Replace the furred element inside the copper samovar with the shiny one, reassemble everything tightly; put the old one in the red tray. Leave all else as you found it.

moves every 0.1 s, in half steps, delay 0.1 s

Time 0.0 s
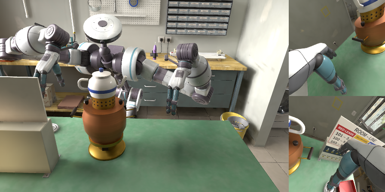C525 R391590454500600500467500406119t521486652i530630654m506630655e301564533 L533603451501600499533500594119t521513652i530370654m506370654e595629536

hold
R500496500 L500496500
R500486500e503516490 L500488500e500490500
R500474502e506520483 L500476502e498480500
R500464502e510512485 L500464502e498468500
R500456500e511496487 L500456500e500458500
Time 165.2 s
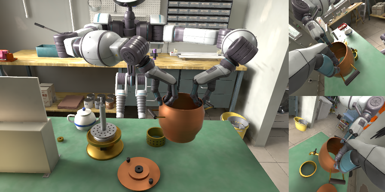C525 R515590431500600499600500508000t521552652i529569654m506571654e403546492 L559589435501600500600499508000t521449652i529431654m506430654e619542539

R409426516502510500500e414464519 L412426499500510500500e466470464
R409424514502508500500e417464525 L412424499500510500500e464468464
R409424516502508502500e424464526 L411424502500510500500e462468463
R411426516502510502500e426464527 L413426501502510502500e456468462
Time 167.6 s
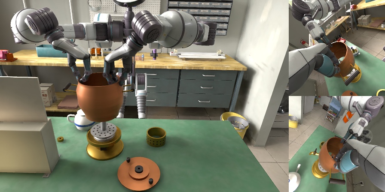C525 R429574444500600500597500478000t521552652i529569654m506571654e332539529 L472573434500600500597500477000t521449652i529431654m506430654e572531504

R500580502e493532507 L502580502e508540500
R500560500e495524505 L502560502e506530501
R500536500e497514505 L500534502498500500500e504516501
R500516502 L500516502
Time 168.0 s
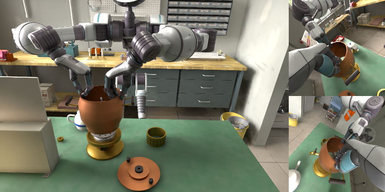C525 R429589444500600500597500478000t521552652i529569654m506571654e331546530 L473588434500600500597500477000t521449652i529431654m506430654e574539504

hold
hold
hold
R500514502 L500512502t503476490i500518492
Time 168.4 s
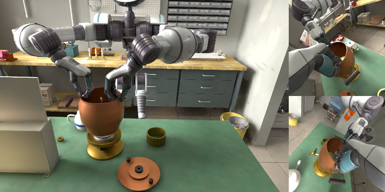C525 R429590444500600500597500478000t521552652i529569654m506571654e331547530 L473589434500600500597500477000t521449652i529431654m506430654e574540504

R500528502 L501528504
R501540504 L501540506
R501534504 L503536504
R501526504 L502526502e504510501
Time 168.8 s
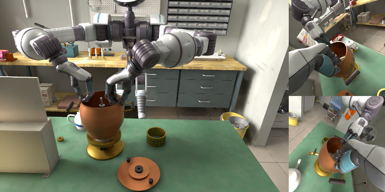C525 R430596444500600500597500478000t521552652i529569654m506571654e330549530 L473596435500600500597500477000t522449652i530431654m506430654e575543504

R500516502e496502503 L500514502e502502500
R500508500 L500508502e500502500
R500504500 L500506502e500502500
R500508502 L500508500
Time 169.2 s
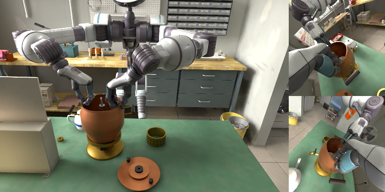C525 R430600444500600500597500478000t521552652i529569654m506571654e330550531 L473599435500600500597500477000t522449652i530431654m506430654e575544504

R498512500 L500510500
R498510498 L500508498502500500500
R497508496502502500500 L500506498
R500506498 L500506500
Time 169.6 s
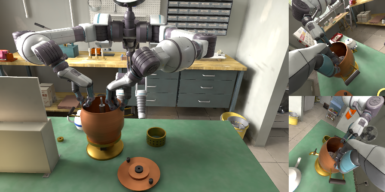C525 R430602444500600500597500478000t521552652i529569654m506571654e330551531 L473601435500600501597500477000t522449652i530431654m506430654e575545504

R500500500
hold
R500500502500500500500
Rt502518493i500486495m500495498 L500500500t502482493i499513495m501506497
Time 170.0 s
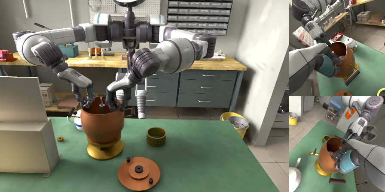C525 R430603444500600501597500477000t521552652i529569654m506571654e330552531 L473602435500600501597500477000t522449652i530431654m506430654e574546503

Rt501506498i500495498m500498499 Lt501494498i500505498m500502499
Rt500499500i500501500m500501500 Lt500501500i500499500m499500500
Lm500499500
Rt500499500m500501500 Li500499500m500499500
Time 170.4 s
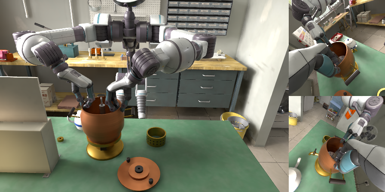C525 R430603444500600501597500477001t521551652i529570654m506573654e330552531 L473602435500600501597500477001t522451653i531430654m505429654e574546503

Ri500501500 Lt500500499
Rt500497500i500503500m500503500 Lt500503500i500497500m500497500
Rt500490500i500507500m500507500 Lt500509500i500493500m500493500
Rt500486501i500510500m500510500 Lt500514501i500489500m500490500
Rt500485501i500511500m500511500 Lt500514501i499488501m500489500
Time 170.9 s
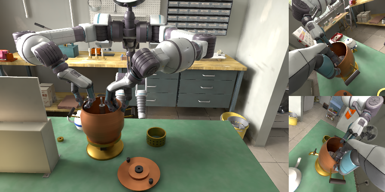C525 R430603444500600501597500477012t521544652i529576654m506578654e330552531 L473602435500600501597500477012t521457653i531424654m506423654e574546503

Rt501486501i500511500m500511500 Lt500513500i499488500m500489500
Rt501489500i500510500m500510500 Lt500511500i500489500m500489500
Rm500505500 Lt500511500i500489500m500489500
Rt500496500 Lt500511500i500489500m500489500
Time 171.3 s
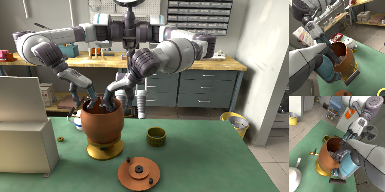C525 R430603444500600501597500477042t522528653i529589654m506591654e330552531 L473602435500600501597500477043t521473653i530409654m506409654e574546503

Rm500499500 Lt500512500i500489500m500489500
Lt500512500i500489500m500490500
Lt500512500i500489500m500490500
Lt500511500i500489500m500489500
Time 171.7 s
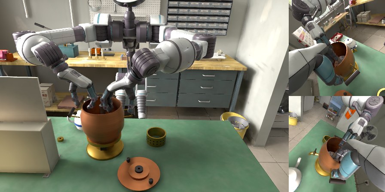C525 R430603444500600501597500477046t521525653i529591654m506591654e330552531 L473602435500600501597500477071t521487653i530395655m505396654e574546503

Lt500511500i500489500m500489500
Lt500509500i500491500m500491500
Lt500506500i500496500
hold
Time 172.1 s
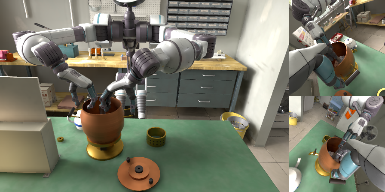C525 R430603444500600501597500477046t521525653i529591654m506591654e330552531 L473602435500600501597500477097t521500653i530382655m505383655e574546503

hold
Lm501499500
L500498500
hold
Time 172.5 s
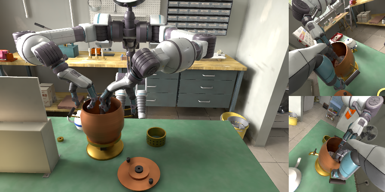C525 R430603444500600501597500477046t521525653i529591654m506591654e330552531 L473602435500600501597500477099t521502653i530382655m506382655e574546503

R500496500 L500496500
R500480500 L500482500
R498464500 L500464500
R495458503500504500500 L503454495500498500500
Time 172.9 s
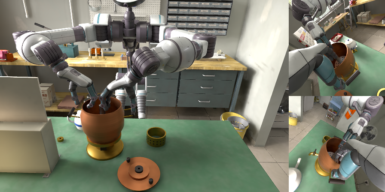C525 R430600444500600501597500477046t521525653i529591654m506591654e330551531 L473600434500600501597500477100t521502653i530382655m506382655e574546503

R491462508500510500500 L511456484500496500500e496474499
R482468514500518500500 L524464458500488500500e493476497
R473470518500526500500 L538474435500482500500e494482499
R465476521500534500500 L549494421500476500500e491496496
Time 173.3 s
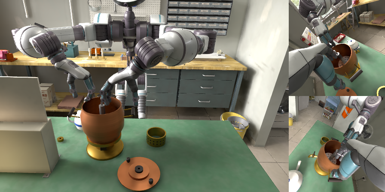C525 R427593446500600501595500468046t521525653i529591654m506591654e328548533 L476591429500600501599500483100t521502653i530382655m506382655e574541503

R462476522500538500500 L552506414500474500500e487502495
R462480524500538500500 L549530419500470498500e489512496
R464482526500538500500 L543556428498468498500e495522497
R464484524500538500500 L537580440498468498500e502534502
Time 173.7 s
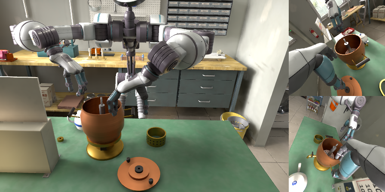C525 R420588451500600501583500445046t521525653i529591654m506591654e320544543 L486594413500600502600500502100t521502653i530382655m506382655e571541502

R464482524498538500500 L531594451498468498500e505540503
R464484524498538500500 L524604465498468498500e509544504
R464486526500538500500 L515608475496470501500e514544507
R462488524500538500500 L512610479496472501500e509546506
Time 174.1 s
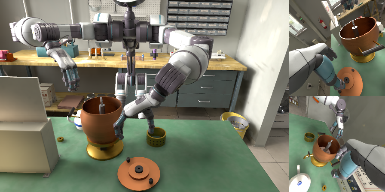C525 R412585455501600500565500424046t521525653i529591654m506591654e314542553 L492613403500600502597499524100t521502653i530382655m506382655e571549502

R462486524500538500500 L511608482498474500500e503546505
R464486524500538500500 L511604484498476498500e499544504
R466488523500536502500 L508600488498480498500e499544504
R473490518500528502500 L506578491498486500500e496536503
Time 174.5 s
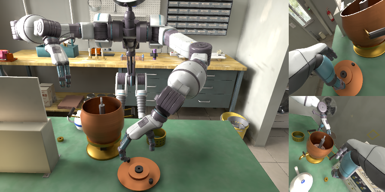C525 R405583460501600500543500409046t521525653i529591654m506591654e310541561 L494634399500600501591499541100t521502653i530382655m506382655e571558503

R482494512500518500500 L503558495498492500500
R491496506500508500500 L501528496
L500510500498498500500
hold
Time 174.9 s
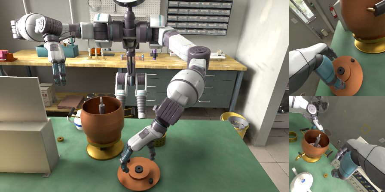C525 R401581463500600500532499405046t521525653i529591654m506591654e308540565 L495644398500600500589500546100t521502653i530382655m506382655e570564503

hold
L500520500500502500500
L500538498500504500500
L500550500500504500500
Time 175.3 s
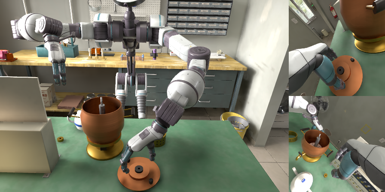C525 R401581463500600500532500405046t521525653i529591654m506591654e308540565 L495646398500600500589500545100t521502653i530382655m506382655e570565504

L500540498
L500532500500502498500
L498520500
L500510500500500500500
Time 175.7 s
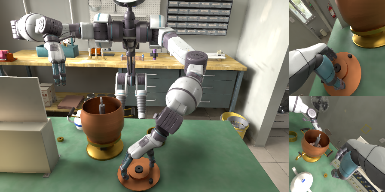C525 R401581462500600500532500405046t521525653i529591654m506591654e308540565 L495654398500600500590500543100t521502653i530382655m506382655e567571503

Lm499500500
hold
hold
Lt500496500i500503500m500504500
Lt500495500i500505500m500505500
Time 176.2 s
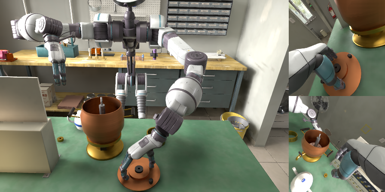C525 R401581463500600500532500405046t521525653i529591654m506591654e308540565 L495654398499600499590501544098t521501653i530383655m506382654e567571504

Lt500495500m500506500
Lt500495500i500505500m500506501
Lt500495500i500505500m500506501
Lt500495500i500505500
Lt500501500i500505500m500505500
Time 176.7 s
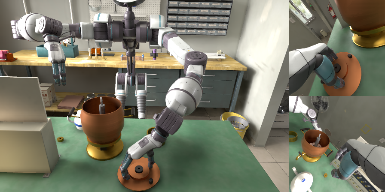C525 R401581463500600500532500405046t521525653i529591654m506591654e308540565 L495654398499600499590501544087t521495653i530389655m506387654e567571504

Lt500501500i500505500m500505500
Li500499500m500505500
Li500499500m500505500
L502506502m500505500
Lm500505500
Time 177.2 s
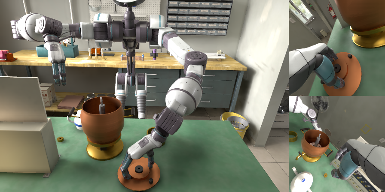C525 R401581463500600500532500405046t521525653i529591654m506591654e308540565 L495654398499600499590501544084t521496653i530391655m506392654e567571504

Lt500496500i500502500m500501500
Lt501486500i500508500m500504500
Lt501477500i500514500m500507500
Lt501475499i500515499m500509499
Lt501475499i499517499m500511499
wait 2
Lt501475498
hold
L502504500e498492498
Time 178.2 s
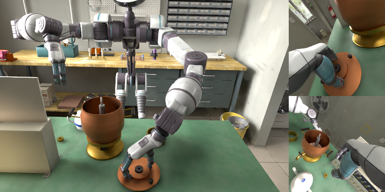C525 R401581463500600500532500405046t521525653i529591654m506591654e308540565 L495654398500600500590500544079t521493653i530394655m505394654e567571504

L502502500
L502498500
L502490502
L500480500
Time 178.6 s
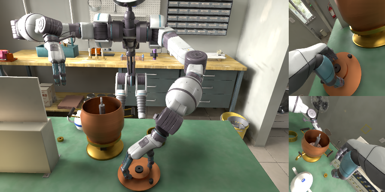C525 R401581463500600500532500405046t521525653i529591654m506591654e308540565 L495654398500600500590500544079t521493653i530394655m505394654e567570503

L500458500500498500500
L500432500500494500500
L500408500500488500500e529438500
L498394500500484500500e531426502
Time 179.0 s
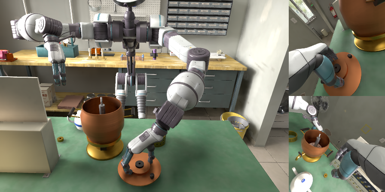C525 R401581462500600500532500405046t521525653i529591654m506591654e308540565 L495645398500600500589500546079t521493653i530394655m505394654e570566504

L500388500500480500500e531420504
L500386502502480500500e528422507
L500384502502478500500e522420508
L498380500500476500500e518418509
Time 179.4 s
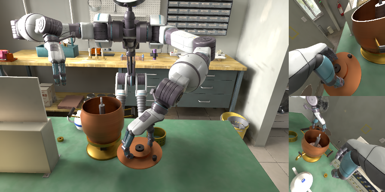C525 R401581462500600500532500405046t521525653i529591654m506591654e308540565 L495623398500600500581500558079t521493653i530394655m505394654e576551504

L493380505500476500500e517414513
L486384513500474500500e513414512
L478390521500472500500e509412515
L467394531500472500500e503410516
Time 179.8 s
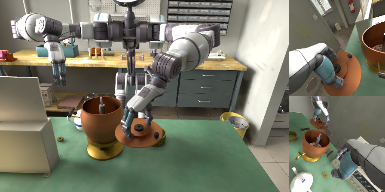C525 R401581462500600500532500405046t521525653i529591654m506591654e308540565 L493599400500600500570500572079t521493653i530394655m505394654e579534507

L455408542500472500500e497412517
L445426552500472498500e486416513
L435444562502472498500e480420512
L426458570502472500500e471428508
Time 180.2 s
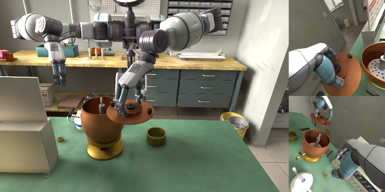C525 R401581463500600500532500405046t521525653i529591654m506591654e308540565 L484582409500600500554500584079t521493653i530394655m505394654e579516510

L421478575500472500500e467436507
L418488578500474500500e462448502
L420500577500478500500e457456498
L423504573500480500500e452462495
